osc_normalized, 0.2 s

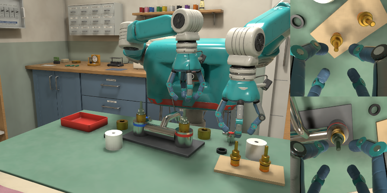R 509 70 163, 3 2 -100, 92 40 4, 42, tips 0 -28 123, 28 0 123, 0 28 123, -29 0 123. L 594 223 109, 0 0 -100, -4 100 0, 42, tips 0 28 123, 28 0 123, 0 -28 123, -28 0 123. Base. Camera 1262 230 338, -91 -35 -23, -36 93 0

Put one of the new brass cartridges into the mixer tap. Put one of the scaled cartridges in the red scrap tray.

[0.000, 0.000, 0.000, 0.000, 0.000, 0.000, 0.33, 0.000, 0.000, 0.000, 0.000, 0.000, 0.000, 0.000, 0.000, 0.000, 0.000, 0.000, 0.000, 0.000, 0.000, 0.000, 0.000, 0.000, 0.000, 0.32, 0.000, 0.000, 0.000, 0.000, 0.000, 0.000, 0.000, 0.000, 0.000, 0.000, 0.000, 0.000, 0.000, 0.000, 0.000]
